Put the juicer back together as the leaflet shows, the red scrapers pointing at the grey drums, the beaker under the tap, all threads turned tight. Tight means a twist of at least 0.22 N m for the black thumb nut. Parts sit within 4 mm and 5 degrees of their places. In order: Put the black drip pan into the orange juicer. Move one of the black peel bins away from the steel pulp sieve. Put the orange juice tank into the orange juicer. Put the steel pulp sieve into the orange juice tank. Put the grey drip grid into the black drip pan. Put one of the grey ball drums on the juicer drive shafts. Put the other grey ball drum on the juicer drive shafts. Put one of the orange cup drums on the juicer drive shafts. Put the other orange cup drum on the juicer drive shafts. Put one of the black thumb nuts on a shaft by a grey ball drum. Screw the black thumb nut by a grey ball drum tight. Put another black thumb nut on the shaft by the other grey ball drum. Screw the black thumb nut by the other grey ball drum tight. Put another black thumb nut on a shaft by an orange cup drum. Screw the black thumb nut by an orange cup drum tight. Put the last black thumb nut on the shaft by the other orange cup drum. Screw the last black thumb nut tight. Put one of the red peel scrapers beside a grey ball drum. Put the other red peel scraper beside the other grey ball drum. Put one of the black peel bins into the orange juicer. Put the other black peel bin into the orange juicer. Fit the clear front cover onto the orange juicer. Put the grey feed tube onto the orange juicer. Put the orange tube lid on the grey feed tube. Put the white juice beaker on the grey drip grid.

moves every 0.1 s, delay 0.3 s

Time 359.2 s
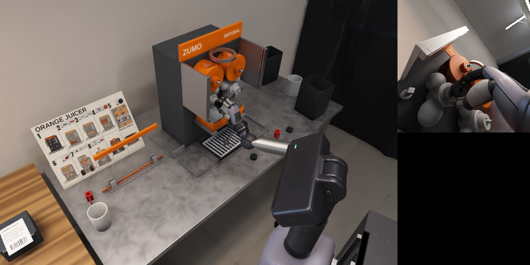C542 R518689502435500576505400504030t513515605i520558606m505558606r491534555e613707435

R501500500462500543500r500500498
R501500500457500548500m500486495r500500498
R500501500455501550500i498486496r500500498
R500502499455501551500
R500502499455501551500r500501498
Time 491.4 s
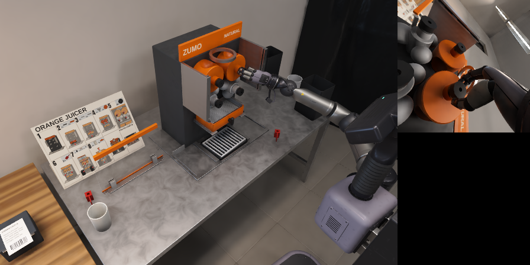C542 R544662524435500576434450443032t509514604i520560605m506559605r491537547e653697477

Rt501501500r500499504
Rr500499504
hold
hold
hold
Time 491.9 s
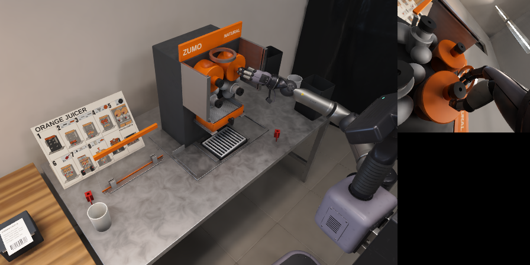C542 R544662524435500576435450443044t512511604i520567605m506567605r491535552e653697477

hold
Rr500500501
R501499495500500501500
R504500491
R511500483
R517499478
R518499477499500500500
R516500480
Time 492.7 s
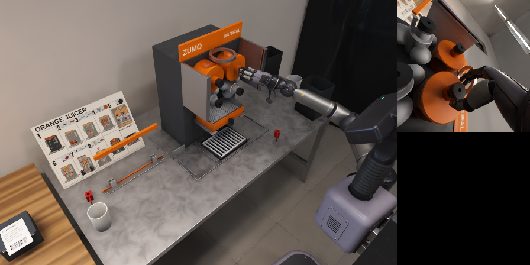C542 R544663523435500576435449443043t512511604i520567605m506567605r491533556e654696477

R510500487
hold
hold
hold
hold
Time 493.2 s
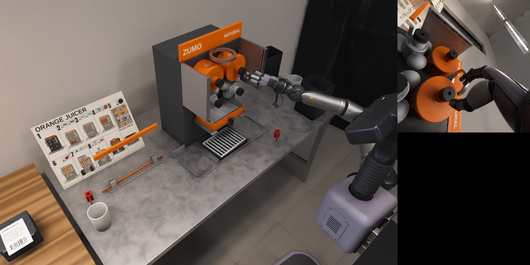C542 R551663516435500576435449444043t512511604i520567605m506567605r491533556e664689475

R505501496498498497500t501499500i500502500m500502500
R511505495495496494500
R521517498489495488500i500501500
R528529503484496482500
R531543510480498479500
R531550516479501478500
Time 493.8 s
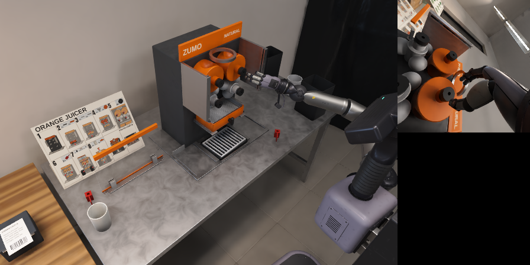C542 R552663515433503575435449444045t513511604i520568605m506568605r491533556e666688474

R529556520479504478500
R528557522479507478500
R527558522480509478500
R527558522480512478500
R527558520480514477500
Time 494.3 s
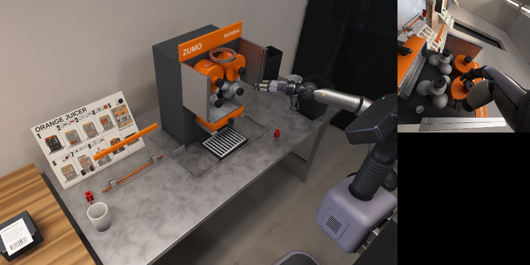C542 R564681519437539568423455455046t513510604i520569605m506569605r491533556e675682469

R528556518480515477500
R529554514480516477500
R531552511481518477500
R532551507482519476500
R532550505483519476500
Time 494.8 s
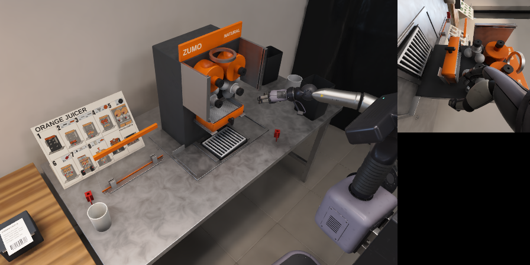C542 R576706527465573559406472479046t513510604i520569605m506569605r491533556e674673467

R532550503484519477500
R531550503486519478500
R525542502490516482500
R518531501494511487500
R510517500497506492500
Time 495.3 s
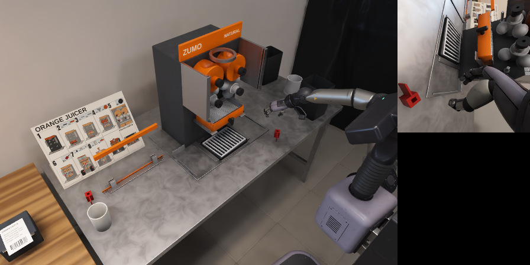C542 R590729530504591541400501508046t513510604i520569605m506569605r491533556e664665466

hold
hold
hold
hold
hold
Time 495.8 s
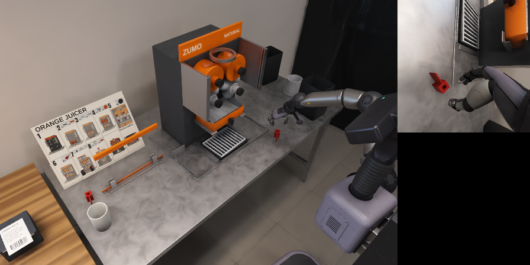C542 R598741530526592529404520522046t513510604i520569605m506569605r491533556e656664467

hold
R500499500
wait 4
R500505499
R500513499500501500500
R501524499
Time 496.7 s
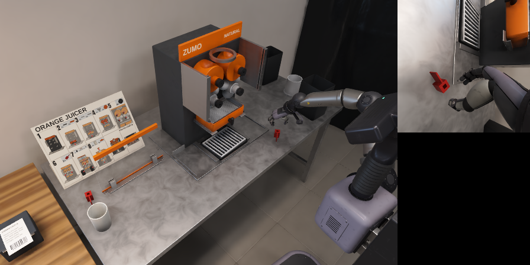C542 R598741531527592529405521522046t513510604i520569605m506569605r491533556e656664467

R501532499
R501532499
R500527499
R499518499
R499512499
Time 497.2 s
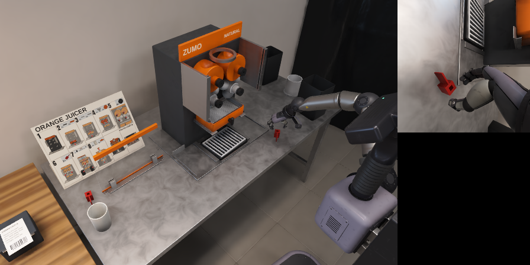C542 R598749531527592529405521522046t513510604i520569605m506569605r491533556e654666468

hold
hold
hold
Rt500505500i500496500m500496500
Rt500506500i500495500m500495500
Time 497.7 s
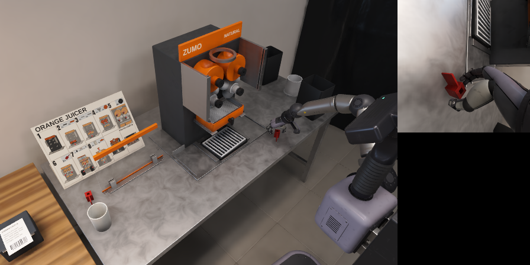C542 R598756531527592529405521522046t513510604i520569605m506569605r491533556e652669470

Ri500495500m500495500
R500499499t500504500i500495500m500495500
Rt500503500i500495500m500495500
Rt500503500i500495500m500495500
Rt500503500i500495500m500495500
Rt500504500i500495500m500495500
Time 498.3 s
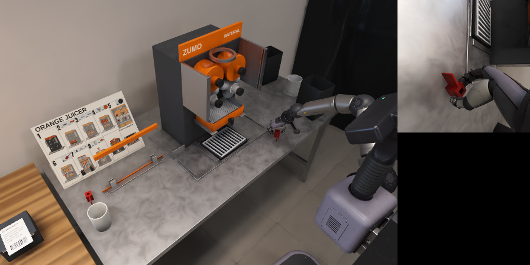C542 R598756531527592529405521522033t513516604i520562605m506562605r491533556e652669470

Ri500495500m500495500
Rt500499500i499500500m500494500
Rt500505499i499497499m499498499
Rt501514497i499494498m499496497r500500498
Rt501522494i499490497m499493496
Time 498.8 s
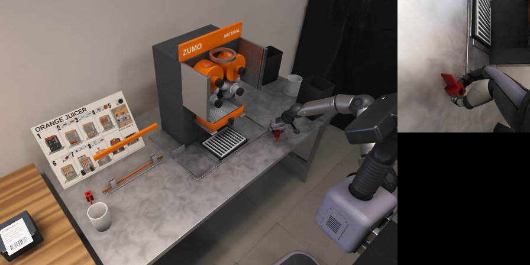C542 R598756531527592529405521522024t513519605i520556606m506555606r491533556e652669470

Rt502522494i499490497m500491496r500500497
R500498499i499489497m500490497
R500493499r500500498
R500486499m499490496r500500498
R499475499r500500498e504488494
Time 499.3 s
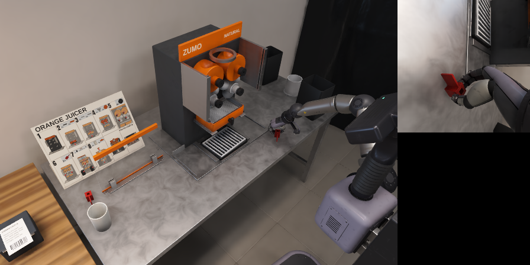C542 R598756531527592529405521522021t513521604i520555605m505555605r491534553e652669470

R499468498e505485492
R499468499r500501498e506486492
R500475498e505490494
R500485499e504495496
R500492499t502521493r500501498e502498498
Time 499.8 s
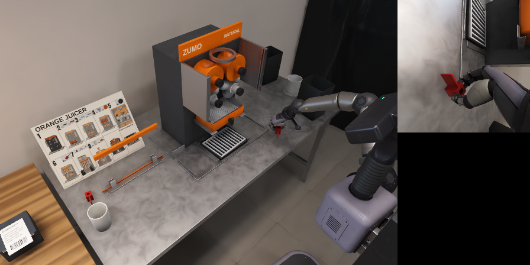C542 R598748531527592529405521522021t513521604i520555605m505555605r491534550e653666469

Re501500499
hold
hold
hold
hold
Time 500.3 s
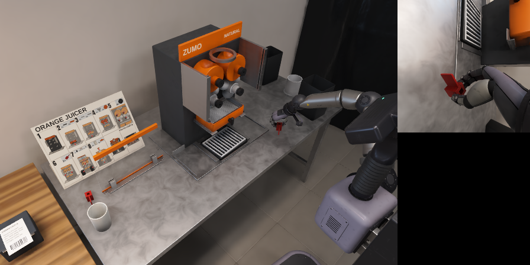C542 R598744531527592529405521522021t513521604i520555605m505555605r491535548e655664467

R497499498500497499500
R494498495499494498500
R489498491497488497500
R485497486496482494500
R479496482495475491500
R473493477495466487500i498488496m500490496r500501499e486514509
R466491472495457482500e474515509
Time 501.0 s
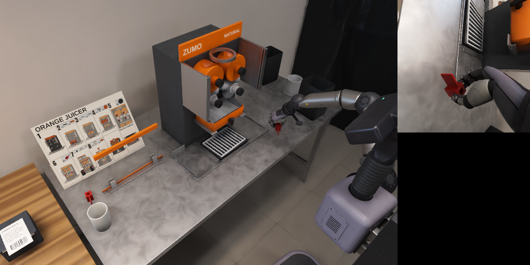C542 R596743529527592529404523514021t513521604i520555605m505555605r491535547e655665467

R460489468497447477500
R454486463500438471500
R449482459506430466500
R442476453517421461500
R437470449528414461500e440478468
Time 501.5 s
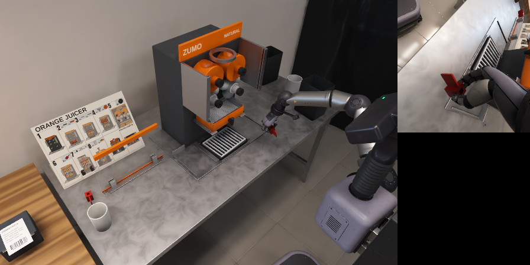C542 R584740520529587540419544461021t513521604i520555605m505555605r491536547e647670471

R437466446537416467500e457473467
R441465448539424477500e477475473
R447466450537435488500e492479481
R452467451532444496500e501484488
R456467451528451501500e506490495
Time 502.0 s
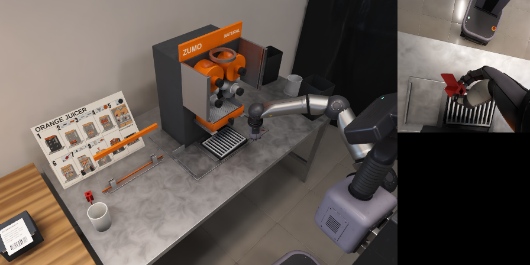C542 R559729502496556583518582445021t513521604i520555605m505555605r491536547e623665462

R460468451524457504500e507495500
R464469452520462506500e507499503
R469471455517468507500e506502504
R475474460513474507500e504504505
R482479468509481506500e503504505
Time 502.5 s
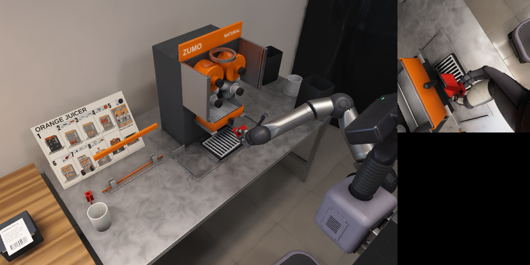C542 R538715483437522574541591508021t513521604i520555605m505555605r491536547e622659457

R488486478506488504500e502503504
R494492488503493502500
hold
hold
hold
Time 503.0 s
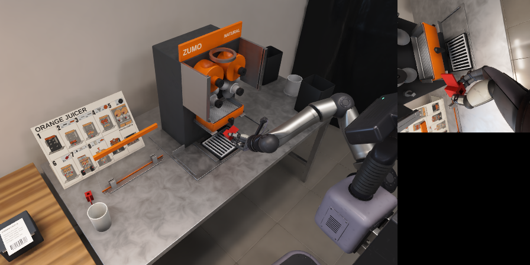C542 R529706468416506553528590533021t513521604i520555605m505555605r491536547e623660459

hold
R500500499
hold
hold
R501500499
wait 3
R498499501501500500500
R490497507503499499500
R481495515505497498500
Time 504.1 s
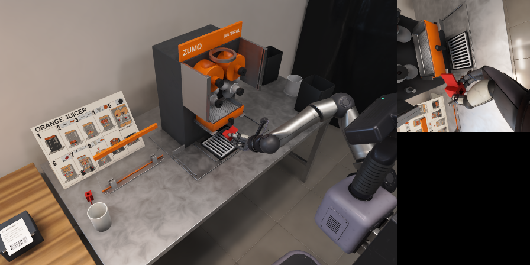C542 R529705468415506552527590534021t513521604i520555605m505555605r491536547e623660459

R475494520506497497500
R475494520506497497500
R483496514
R491497507503498499500
hold
